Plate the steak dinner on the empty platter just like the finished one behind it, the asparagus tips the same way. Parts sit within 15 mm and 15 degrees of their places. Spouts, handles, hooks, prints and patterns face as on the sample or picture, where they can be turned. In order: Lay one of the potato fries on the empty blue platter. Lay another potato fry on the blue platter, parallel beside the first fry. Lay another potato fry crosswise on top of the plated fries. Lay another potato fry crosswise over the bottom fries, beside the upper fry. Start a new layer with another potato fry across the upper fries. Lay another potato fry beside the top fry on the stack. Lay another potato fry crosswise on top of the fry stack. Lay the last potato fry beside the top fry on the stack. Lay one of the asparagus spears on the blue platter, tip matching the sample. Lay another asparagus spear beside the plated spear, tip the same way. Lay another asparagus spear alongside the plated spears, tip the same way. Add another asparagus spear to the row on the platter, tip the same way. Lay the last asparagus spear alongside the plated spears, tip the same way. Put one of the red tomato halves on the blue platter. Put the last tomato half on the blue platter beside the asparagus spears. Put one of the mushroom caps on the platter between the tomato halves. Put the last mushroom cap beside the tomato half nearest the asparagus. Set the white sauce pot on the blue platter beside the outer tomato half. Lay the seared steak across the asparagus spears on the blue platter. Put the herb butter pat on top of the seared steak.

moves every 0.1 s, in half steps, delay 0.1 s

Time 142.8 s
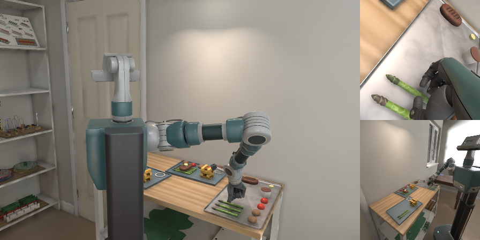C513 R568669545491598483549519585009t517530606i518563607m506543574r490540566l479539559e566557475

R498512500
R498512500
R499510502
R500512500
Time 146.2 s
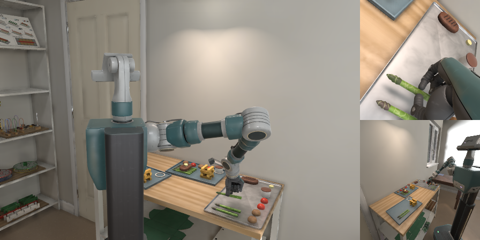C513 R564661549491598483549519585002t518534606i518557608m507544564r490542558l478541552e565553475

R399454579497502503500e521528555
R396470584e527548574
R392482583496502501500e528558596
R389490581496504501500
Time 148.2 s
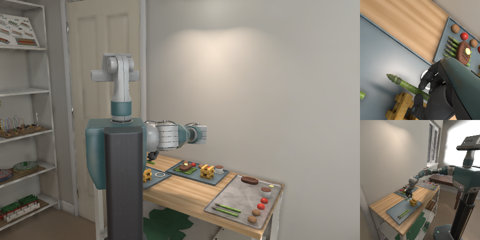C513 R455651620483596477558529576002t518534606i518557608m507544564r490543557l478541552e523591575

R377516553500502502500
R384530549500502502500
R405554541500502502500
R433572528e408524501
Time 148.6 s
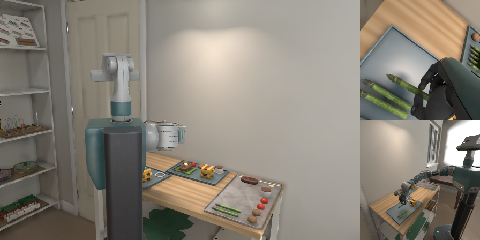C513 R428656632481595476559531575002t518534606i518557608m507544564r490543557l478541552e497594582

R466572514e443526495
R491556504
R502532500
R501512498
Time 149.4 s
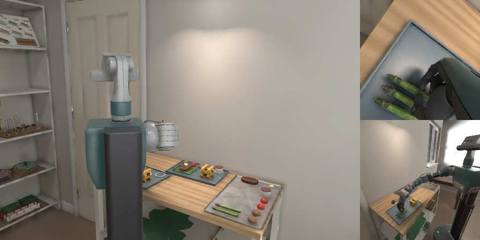C513 R421669635480595476560531574002t518534606i518557608m507544564r490543557l478541552e485600581

R500502498
R499506496
R499510496
R499510496
R499510496
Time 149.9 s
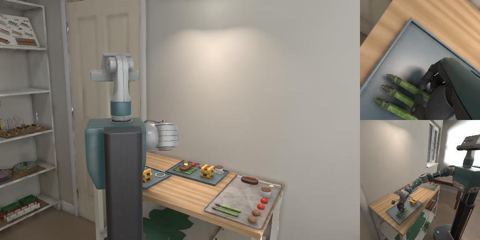C513 R421670635480595476560531574002t518534606i518557608m507544564r490543557l478541552e484600581

R499510496
R500510498
R501510498
R501510496
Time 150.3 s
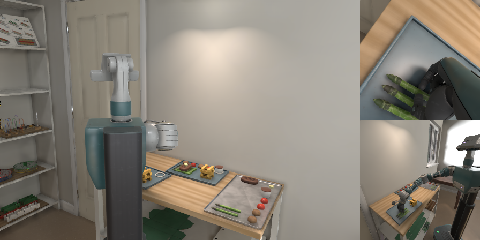C513 R421673635480595476560531574002t518534606i518557608m507544564r490543557l478541552e484601580

R499498496
R499498496
hold
hold
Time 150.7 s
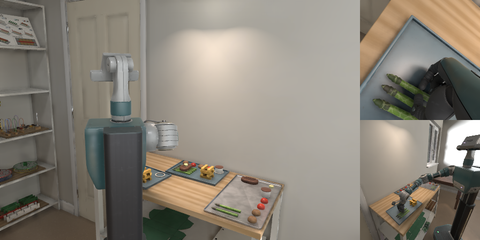C513 R421673635480595476560531574002t518534606i518557608m507544564r490543557l478541552e484601580

hold
Rt499503499i501496498
R501498496t499502499i500497499
Rt500501500i500499500
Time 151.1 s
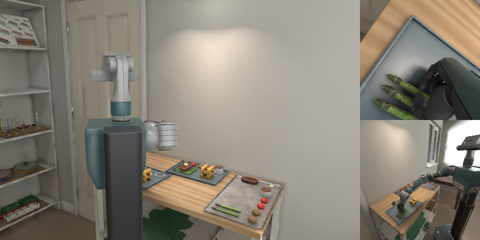C513 R422673635480595476560531574002t518534606i519557608m507544564r490543557l478541552e484602580

R501496498t501499500i500501500
R500494498t501498500i500502500
R500488498t501497500i500503499
R499480496t500497500i500503500
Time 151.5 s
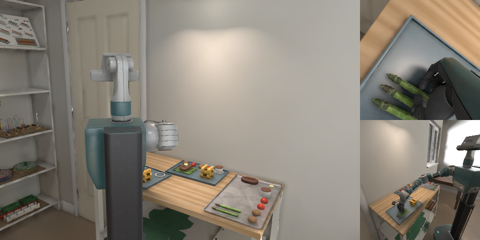C513 R422672635480595476560531574004t518532606i518558608m507544564r490543557l478541552e485601580

R501468498i499505500m500499504r500500502l501498502
R507450494t499499500m500499507r500497504l500499504
R524436490500498498500m500499507r500497504
R561432482m500500506r500499503l500500503
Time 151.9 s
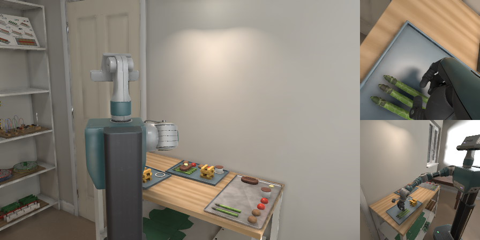C513 R423665634480595476560531574009t518530607i518563608m507543569r490541560l478540555e487599581

R598442471501498498500r500500502e610472495
R621458464502498500500r500500502l500500502e631476482
R629474456502496500500r500500502e633482469
R630490451500496498500r500500502
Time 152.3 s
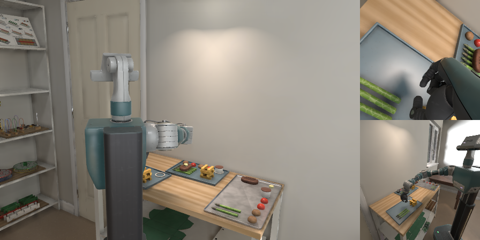C513 R439655630481596477559529575009t518530607i518564608m507543574r490540563l478540557e506594580

R628496448501496498500r500500502l501500501
R625500446501496498500r500500502
R626500442501496498500
R625500436501496498500l500499501
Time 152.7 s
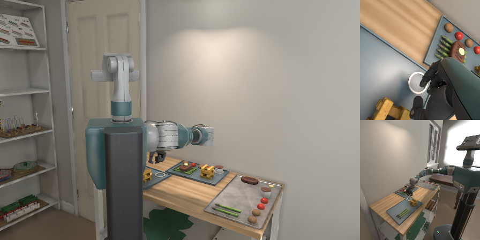C513 R466654621483596478557528577009t517530607i518564608m507543574r490540565l479540559e532592570

R622500433501496498500e606468408
R619500427501496498500e594462402
R616500426501496498500
R613500420501496498500
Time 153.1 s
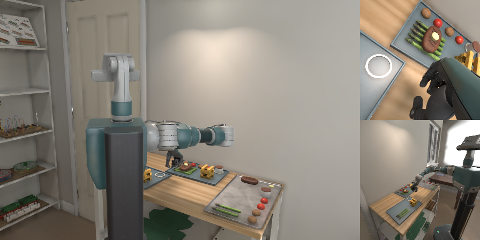C513 R494654606485597479555526579009t517530607i518564608m507543574r490540566l478539560e553586552

R610500417501496498500
R607500414503496497500
R607500412503496497500
R604500406504496499500
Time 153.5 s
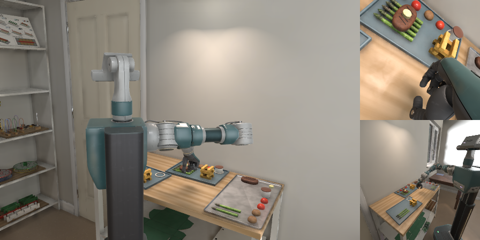C513 R516654590487597481553523581009t517530607i518564608m507543574r490540566l478539560e567577528

R601498405502496500500e517432361
R596498400501496498500e503430364
R593498398503496497500e489432365
R591502395
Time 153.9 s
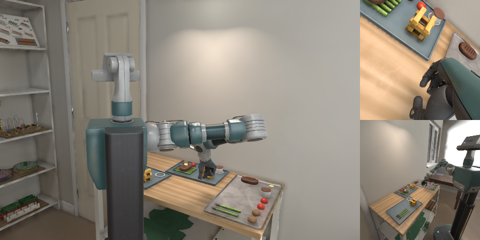C513 R537653571489598482551521583009t517530607i518564608m507543574r490540566l478539560e571563501

R588506393504498499500
R584514392
R578526396501498498500
R565544409501498498500e479492443
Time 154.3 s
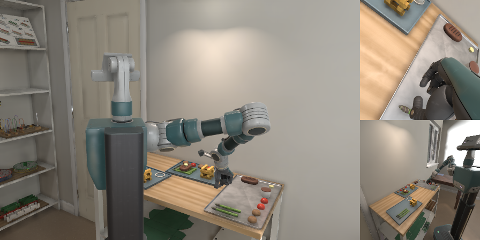C513 R554655549489598483549520585009t517530607i518564608m507543574r490540566l478539560e565549478

R549558427e492522457
R527560457
R510550481
R500528498
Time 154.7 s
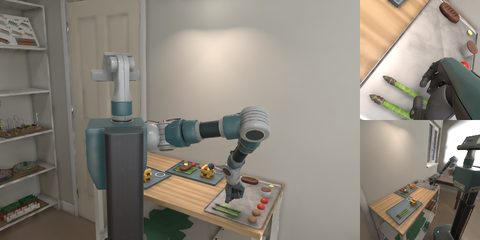C513 R564666536490598484549519585009t517530607i518564608m507543574r490540566l478539560e562551468

hold
hold
hold
R495500503
R491502506
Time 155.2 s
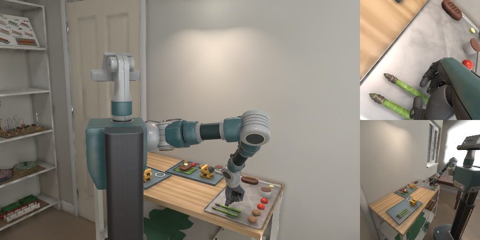C513 R564668536490598483549519585009t517530607i518564608m507543574r490540566l478539560e563554468

R491504506
R493508504
R494510501
R496512501
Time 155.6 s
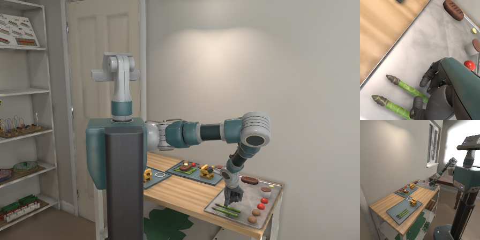C513 R562670537490598483549519585009t517530607i518564608m507543574r490540566l478539560e564556468

R499510502
R499512502
R500510500
R500510500
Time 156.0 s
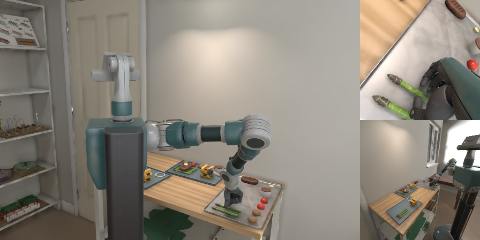C513 R563672537490598483549519585009t517530607i518564608m507543574r490540566l478539560e564558469

R500510500
R499512502
R499508502
R498498500
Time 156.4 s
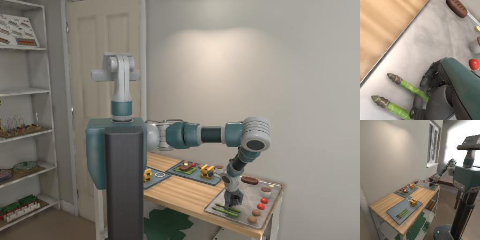C513 R563674537491598484549519585008t517530607i518562607m507543574r490540566l478539560e565560469

hold
Ri500501501
hold
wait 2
R499502502t500504500i500496500
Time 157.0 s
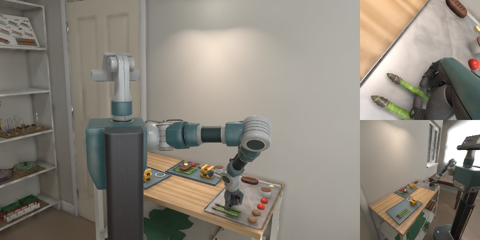C513 R563673537490598484549519585009t517530607i518563608m507543574r490540566l478539560e565560469

Rt500505500i500495500
hold
Rt500503500i501495500
Rt500497500i501495500
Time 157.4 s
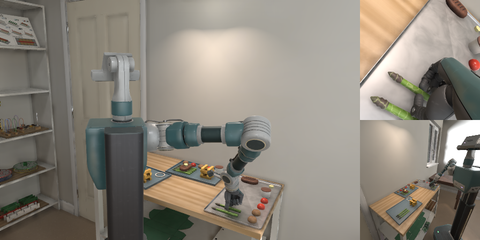C513 R563674537491598484549519585003t517534607i518559608m507543574r490540566l478539560e565560469

Rt500499499i500499499
Rt500502498i500498498m500500497r500500497l501500498
R496490501
R496472501t501505498i501497499m500500497r500500497l501501497
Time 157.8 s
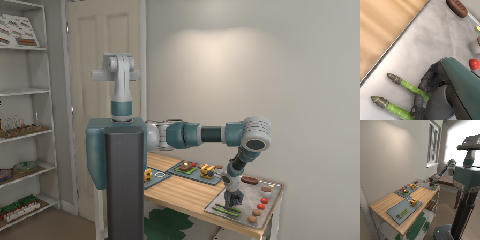C513 R563674537490598483549519585003t517533606i519557607m507544572r490540565l479539559e565560469

R489448513m500500497r500500497l501500497
R475426533m500500497r500500497
R453422562498500500500m500500497r500500497l500500498
R432438588496502501500m500500497r500500497l500500498
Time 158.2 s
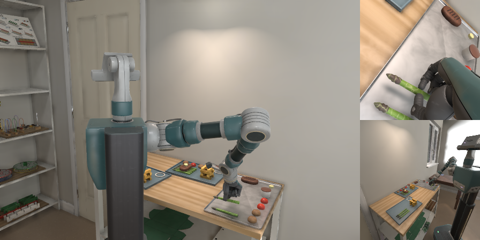C513 R560662541491598484549519585002t518534606i519557608m507544569r490540561l479539555e563553470

R416460606
R408478609499502502500t500503499m500501498r500501498l500501498e534558595
R406488608499504502500
R402494607497504503500
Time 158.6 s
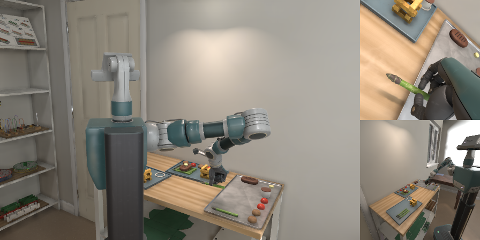C513 R544655562489598482550521584002t518534606i519557608m507544566r490540558l479540553e568555484

R399498603496504501500m500500499r499502499l500501499
R396500600
R393500597498504500500
R391498595499504502500
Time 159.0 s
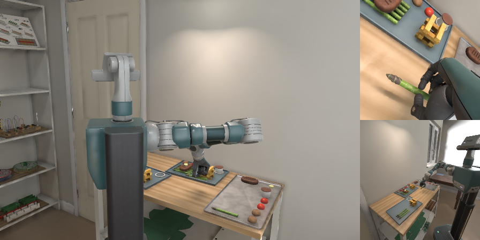C513 R527655580488597481552523582002t518534606i519557608m507544565r490542557l478541552e571569511

R388498592497504503500
R386498586497504503500e440548631
R384498582498504500500
R381498581498504500500
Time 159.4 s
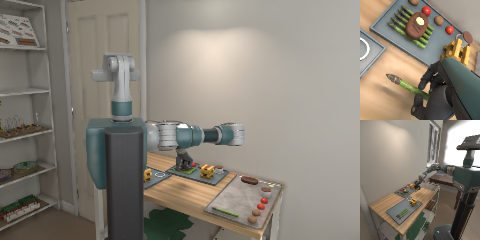C513 R502655601485597479555526580002t518534606i519557608m507544565r490542557l478541552e562581539

R378498575499504502500
R375498572499504502500
R374498568499504502500
R371498565499504502500e387516581
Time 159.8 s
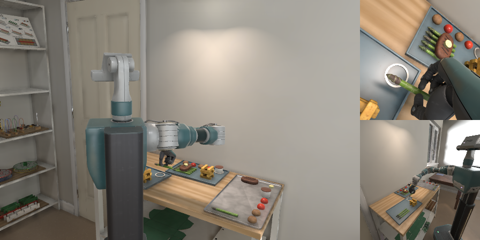C513 R477655617484596478557528578002t518534606i519557608m507544565r490542557l478541552e544588561

R371498563e379510573
R370496559500504500500e371508565
R369502555498504500500e368512551
R368508551500504502500e363512540
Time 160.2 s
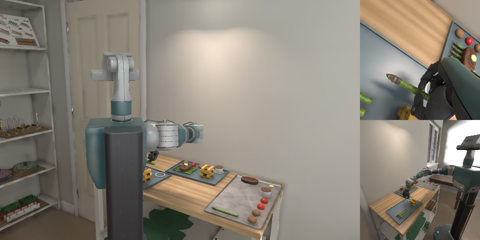C513 R451655629482596476559529575002t518534606i519557608m507544565r490542557l478541552e520591576

R375526545500502502500e364518525
R391548535500502502500e370524514
R421560524
R460560511502502501500
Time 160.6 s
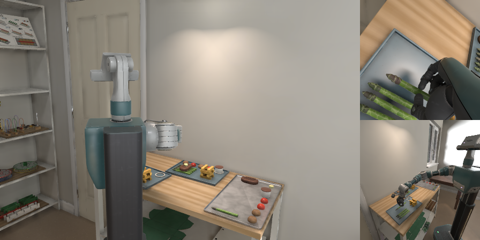C513 R427662638481595475559531574002t518534606i519557608m507544565r490542557l478541552e493594582

R488544503
R500524498
R500504498
hold
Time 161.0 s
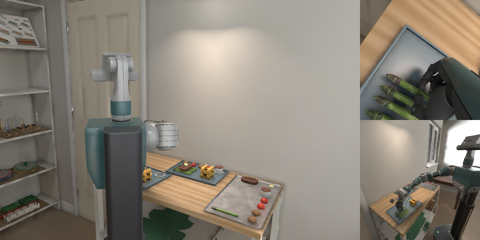C513 R424669639480595476560531574002t518534606i519557608m507544565r490542557l478541552e485598581

hold
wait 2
R501498494
hold
hold
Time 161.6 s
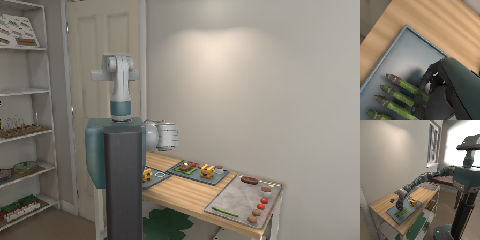C513 R425669639480595476560531574002t518534606i519557608m507544565r490542557l478541552e485598581

hold
R498500499
R498502499
R498506500
R500510500
